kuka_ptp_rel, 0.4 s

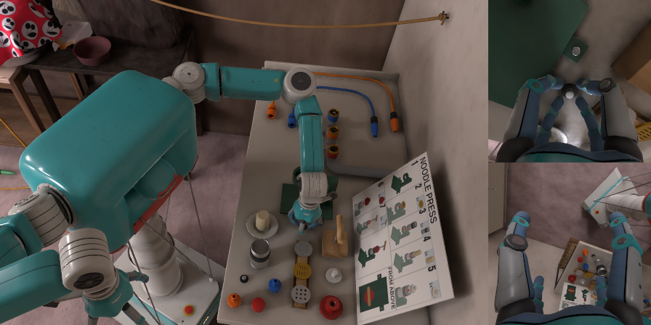R joints 127 92 -90 118 -54 102 142, 327 -329 376, 0 0 -100, 0 100 0, 126, tips 0 -73 123, 72 0 123, 0 72 123, -72 0 123. L joints 80 52 -92 94 -92 66 69, 482 228 14, 0 0 -100, 98 18 0, 30, tips 0 22 123, 21 0 123, 0 -22 123, -22 0 123. Torso joints 403. Base. Camera 659 -439 1147, -32 54 -78, 85 52 1

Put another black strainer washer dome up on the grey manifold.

L: GRIP(20.5)
L: SET_thumb({thumb_x 0.0, thumb_y -5.1, thumb_z 0.0})
L: SET_index({index_x -5.1, index_y 0.0, index_z 0.0})
L: SET_middle({middle_x 0.0, middle_y 5.0, middle_z -0.5})
L: SET_ring({ring_x 4.3, ring_y 0.0, ring_z -0.3})
